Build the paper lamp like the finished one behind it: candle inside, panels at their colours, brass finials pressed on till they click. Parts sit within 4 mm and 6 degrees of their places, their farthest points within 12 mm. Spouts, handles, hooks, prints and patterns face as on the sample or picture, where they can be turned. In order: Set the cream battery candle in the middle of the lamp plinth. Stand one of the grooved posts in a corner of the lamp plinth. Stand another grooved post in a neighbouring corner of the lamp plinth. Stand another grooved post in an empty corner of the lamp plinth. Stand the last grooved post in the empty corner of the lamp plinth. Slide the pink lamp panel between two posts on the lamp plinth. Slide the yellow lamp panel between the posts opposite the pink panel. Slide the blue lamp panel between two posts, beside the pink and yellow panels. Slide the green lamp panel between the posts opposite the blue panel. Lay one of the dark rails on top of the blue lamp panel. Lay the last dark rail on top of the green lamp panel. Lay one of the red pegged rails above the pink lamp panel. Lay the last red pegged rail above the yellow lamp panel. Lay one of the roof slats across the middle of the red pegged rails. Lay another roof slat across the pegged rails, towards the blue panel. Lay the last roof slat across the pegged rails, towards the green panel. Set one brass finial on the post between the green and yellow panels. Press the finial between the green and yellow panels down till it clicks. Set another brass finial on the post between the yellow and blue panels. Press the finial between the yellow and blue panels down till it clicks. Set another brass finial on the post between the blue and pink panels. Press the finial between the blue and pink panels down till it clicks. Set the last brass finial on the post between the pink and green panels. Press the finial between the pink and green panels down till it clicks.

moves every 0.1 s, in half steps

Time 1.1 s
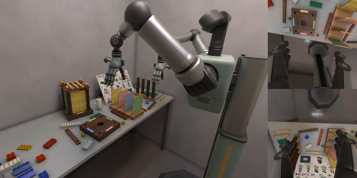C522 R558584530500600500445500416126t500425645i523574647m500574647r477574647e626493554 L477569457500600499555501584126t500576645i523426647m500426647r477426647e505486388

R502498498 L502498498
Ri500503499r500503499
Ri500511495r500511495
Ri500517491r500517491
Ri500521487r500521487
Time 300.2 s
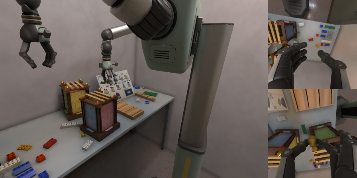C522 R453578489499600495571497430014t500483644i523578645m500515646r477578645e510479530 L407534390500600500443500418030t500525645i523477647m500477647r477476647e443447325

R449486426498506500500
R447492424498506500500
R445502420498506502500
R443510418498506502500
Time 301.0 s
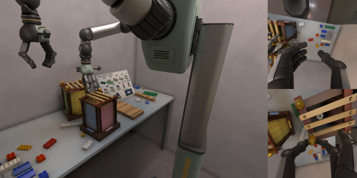C522 R427581455499600493565496424014t500483644i523578645m500515646r477578645e486485499 L407534389500600500443500418030t500525645i523477647m500477647r477476647e443447325

R474516458
R486516476500502502500
R496508490
hold
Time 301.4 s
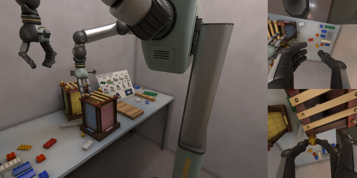C522 R422584449498600493564496423014t500483644i523578645m500515646r477578645e483488491 L407534389500600500443500418030t500525645i523477647m500477647r477476647e443447325

hold
hold
hold
Rt500527486m500456469
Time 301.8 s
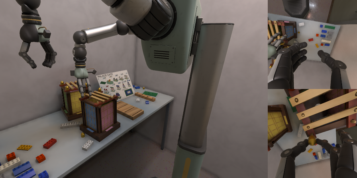C522 R422584449498600493564496423014t500483644i523578645m500515646r477578645e483488491 L407534390500600500443500418030t500525645i523477647m500477647r477476647e443447325

R504498502
R506498504
hold
hold
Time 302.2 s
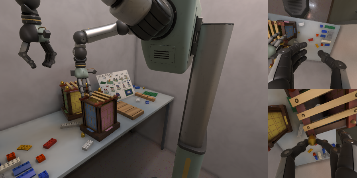C522 R423584449498600493564496423014t500483644i523578645m500515646r477578645e483488492 L407534390500600500443500418030t500525645i523477647m500477647r477476647e443447325

hold
hold
R504504500
R504512500
R504516502
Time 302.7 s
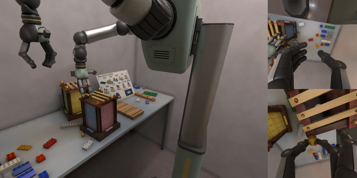C522 R423585449498600493564496423014t500483644i523578645m500515646r477578645e483489491 L407534390500600500443500418030t500525645i523477647m500477647r477476647e443447325

R504516502
R504518500500500500500
R504518500
R504512500
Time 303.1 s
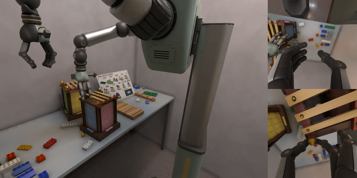C522 R423590449498600493564496423014t500483644i523578645m500515646r477578645e483491491 L407534390500600500443500418030t500525645i523477647m500477647r477476647e443447325

hold
hold
Rt500521491m500464479
Rt500507498m500486495
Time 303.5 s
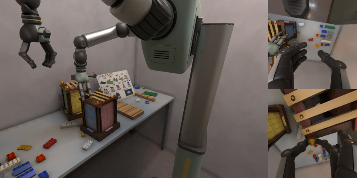C522 R423590449498600493564496423014t500483644i523578645m500515646r477578645e483492491 L407534390500600500443500418030t500525645i523477647m500477647r477476647e443447325

Rt500499500m500499500
Rm500501500
Rt500500499
Rt500500499m500500499
Rt500498499m500502499
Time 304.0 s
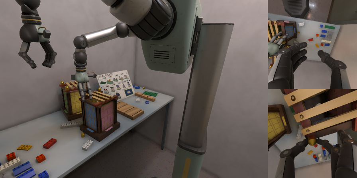C522 R423590449498600493564496423020t500480644i523578645m500518646r477578645e483492491 L407534390500600500443500418030t500525645i523477647m500477647r477476647e443447325

Rt500495500i500508496m500506500r500508496
Rt500493501i500514492m500507500r500514492
Rt500495501i500514492m500504500r500517489
R504496502t500498501i500513492m500501500r500513491
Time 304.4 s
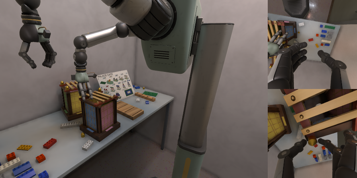C522 R423590449498600493564496423031t500474644i523591638m500524646r477592637e483492491 L407534390500600500443500418030t500525645i523477647m500477647r477476647e443447325

R504482502i500510493r500511492e498482496
R504466502i500510492r500509493e498472498
R506460502t500504500m500496500e500478500 Le496502508
R508466502t500508500m500493500
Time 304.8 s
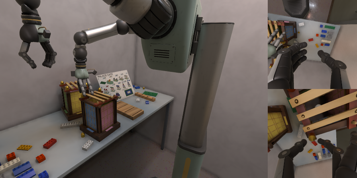C522 R423584449498600493564496423028t500476645i523601630m500522646r477602630e483487492 L407534389500600500443500418030t500525645i523477647m500477647r477476647e443446325

R508480502t500511500m500490500
Rt500504499i500500501m500495499r500500501
Rt500513495i500497503m500480492r500496504
Rt500501500i500501500m500499500r500499500
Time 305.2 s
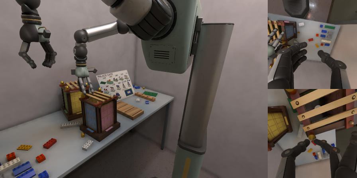C522 R424582449498600493564496423003t500486643i523601630m500508643r477601631e484486493 L407534390500600500443500418030t500525645i523477647m500477647r477476647e443447325

Rt500502501i500501499m500500502
Rt500500502m500503504
Rt500502501m500499502
Rt500503501m500496501
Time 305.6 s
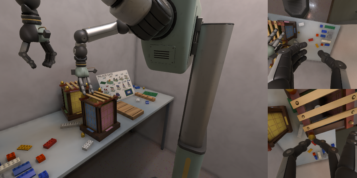C522 R424582449498600493564496423005t500487645i523600631m500510647r477598633e484486492 L407534390500600500443500418030t500525645i523477647m500477647r477476647e443447325

Rt500504500m500495500
Rt500504500m500494500r500505496
Rt500505500
R504500502t500504500
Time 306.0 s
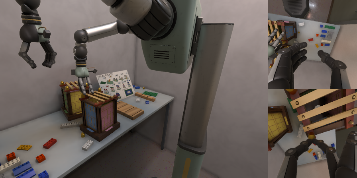C522 R424583449498600493564496423000t500491645i523600632m500506647r477601631e484486492 L407534390500600500443500418030t500525645i523477647m500477647r477476647e443447325

R504508502t500506498i500502498m500489495r500502498
R504514502t500509496i500497503m500485492r500496504
R504514500t500503498i500494505m500494497r500492506
R504516502t500505498i500497503m500491496r500496503
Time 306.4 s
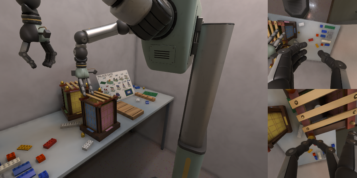C522 R424584449498600493564496423000t500492644i523596635m500504646r477595635e484487492 L407533389500600500443500418030t500525645i523477647m500477647r477476647e443447325

R506520504i500499500
R506522504i500502498r500499500
R506522504i500504497r500499500
Rr500501500
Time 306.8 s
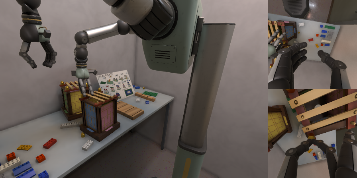C522 R424584449497600493564496423000t500492644i523595636m500504646r477594636e484487492 L408534389500600500443500418030t500525645i523477647m500477647r477476647e443447326

hold
R506522504502500498500
Rr500501499
Ri500501499r500502498
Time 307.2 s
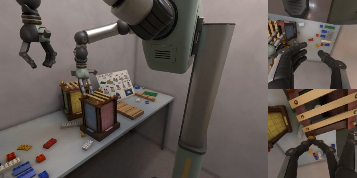C522 R424584449498600493564496423000t500492644i523598633m500504646r477596635e483487492 L408534389500600500443500418030t500525645i523477647m500477647r477476647e442447326

R506524504
R506526506r500499500
hold
hold
R506526504 Lt500503501i500496501m500497501r500496501
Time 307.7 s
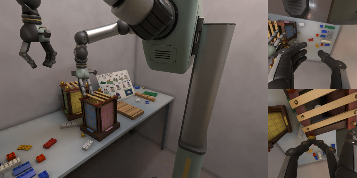C522 R424584449498600493564496423000t500492644i523597634m500504646r477595634e483488492 L408533389500600501443500418030t500525645i523476647m500477647r477476647e443447326

Lt500515504i500483503m500485503r500482503
Lt500529505i500452500m500468504r500456500
Lt500541501i500439491m500458500r500434487
Lt500537497i500446484m500464496r500441480
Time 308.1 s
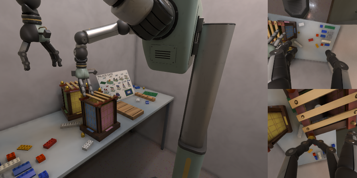C522 R424584449498600493564496423000t500492644i523597634m500504646r477595634e483488492 L408534389500600500443500418097t500556650i523424646m500441651r477422645e442447326

Li500465482
Lt500515496i500483488r500485489
Rt500504498m500491497
Rt500503498m500492497 Li500496496
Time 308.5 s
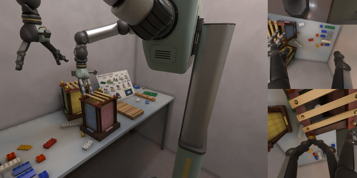C522 R424584449498600493564496423000t500492644i523597634m500504645r477595634e483488492 L408533389500600500443500418126t500575646i523401633m500427647r477398630e442447326

R506520504r500501500 Lr500499499
R506510504t500504499
R504498504t500503499i500504497m500493498r500501500
R502488502t500499500m500500499r500502498
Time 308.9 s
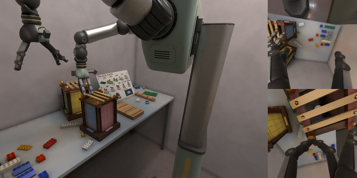C522 R424584449499600493564496423000t500492644i523598633m500504646r477597634e483487492 L407534390500600500443500418126t500576645i523401633m500426647r477398630e443447326

R504476500t500494501i500504497m500507501r500505496
R506466500t500493501i500504496m500510501r500505495
R508456506t500494501
R512448514i500503497
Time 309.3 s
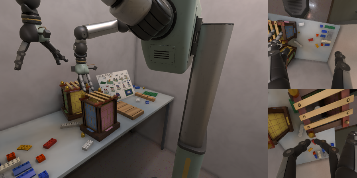C522 R424576450498600494563496423009t500486645i523600632m500512646r477599632e484483493 L407533389500600500443500418126t500576645i523401633m500426647r477398629e443447325

R518440524i500503498r500504496e512452520 L506506506498496500500t500496500m500504500
R526438538502500500500m500501500r500504496e520436528 L508516516498490498500t500492500m500507500
R536438552e530436542 L512530526498482496500t500490500m500510500
R546440564e538448554 L516546532496474494500t500490500m500510500
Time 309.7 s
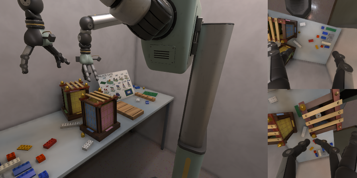C522 R430563459498600495563497423011t500484645i523602630m500514647r477599632e489471501 L409538393502600499451500413114t500567646i523401633m500436647r477398629e441448328

R551442574502500498500e546446556 L518556534496468494500t500491500m500510500
R555446580e554440554 L518560534498466492500t500492500m500510500
R557452580r500504496 L516556530498466492500t500494499m500511500
R559454580502500498500 L514554528498464492500t500494499m500511500
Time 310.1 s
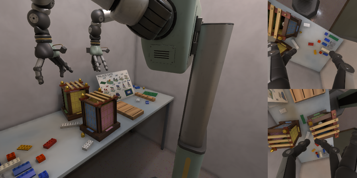C522 R442552476499600495563497423011t500484645i523602629m500514647r477598633e502459515 L412551400509600497475500403092t500558646i523401633m500448647r477398629e435453336

R559460582504500498500 L514550528498466492500t500493499m500511500
R559462584r500504496e566462544 L514548526500466492500t500492500m500511500
R561464586e572456537 L514548524500466492500t500492500m500512500
R561464586504500500500 L512546524502466492500t500491500m500512500
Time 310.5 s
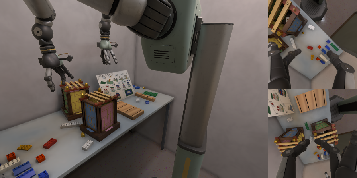C522 R454544494499600497563498423011t500484645i523602629m500514647r477598633e517451526 L415562406516599500501500400071t500551645i523401633m500462647r477398629e431461341

R561464586504500498500r500504496 L512548524502464492500t500491500m500512500
R559466584 L512546522502464492500t500491500m500505500
R559466586502500498500 L512546522502466492500t500491500m500505500
R559468584e568480520 L512544522504466492500t500491500
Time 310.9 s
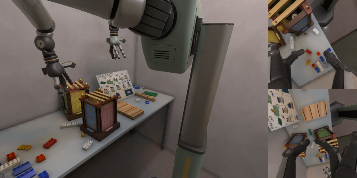C522 R467537512500600498563499423011t500484645i523602629m500514647r477598633e534449534 L417573411521598505527500404053t500541645i523401633m500470647r477398629e428469343

R557472578504500498500r500504496e564470508 L512546522504464492500t500490500m500502500
R550476568e554482508 L514546520504464492500t500499500m500502500
R540484552e538496510 L512546518504466492500t500492498i500497498m500514496r500502502
R528494538 L510546520506466492500t500498500i500496496m500500499r500499500
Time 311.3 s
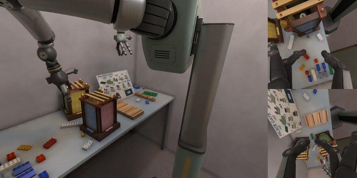C522 R477533526500600499563499423011t500484645i523602629m500514647r477598633e548445537 L419583416525596514552499414038t500534645i523400632m500478645r477398630e427478343

R514500522r500504496 L510548520506466494500t500495500m500497501
R506500510 L512550520506466494500m500493502
L512550520508466494500e498540492
L512550520508464494500
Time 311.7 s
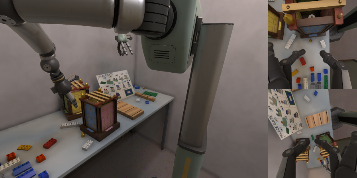C522 R478533528501600500563499423011t500484645i523602629m500514647r477597634e550446538 L422594421525594525572499431041t500531645i523398629m500472647r477398630e426487341

Rr500504496 L514552520508464496500
L514554520508464496500
L514558520508466496500
L512564522508466496500
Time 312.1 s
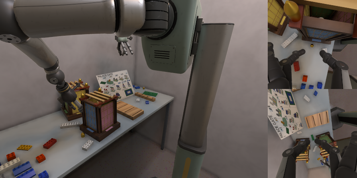C522 R478533528501600500563499423011t500484645i523602629m500514647r477597634e550446537 L424604426521592534586499449041t500530645i523398629m500472647r477398630e427498339

Rr500504497 L512566520508468498500e508550500
L510568514508470498500e508548504
L508574508506478500500
Rr500504496 L504580502504490500500
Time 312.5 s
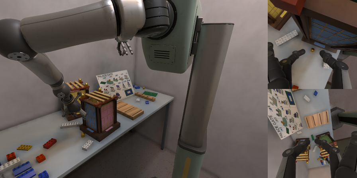C522 R478533528501600500563499423011t500484645i523602629m500514647r477599632e550446537 L426622429514589543595499469041t500530645i523398629m500472647r477398630e429509340

L502586500
Rr500504497 L502584498e508550538
Rr500503498 L502570500
Rr500503497 L502552500
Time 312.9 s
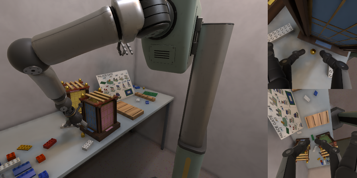C522 R478533528501600500563499423011t500484645i523602629m500514647r477602630e550446537 L426639430515589543595499470041t500530645i523398629m500472647r477398630e431519346

L502530498500500502500
Rr500502498
L500500498
hold
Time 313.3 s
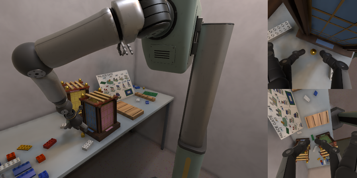C522 R478533528501600500563499423011t500484645i523602629m500514647r477601631e550446537 L426642430514589543595500469041t500530645i523398629m500472647r477398630e432522348

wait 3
R502498496 L502498500
hold
hold
R502500498
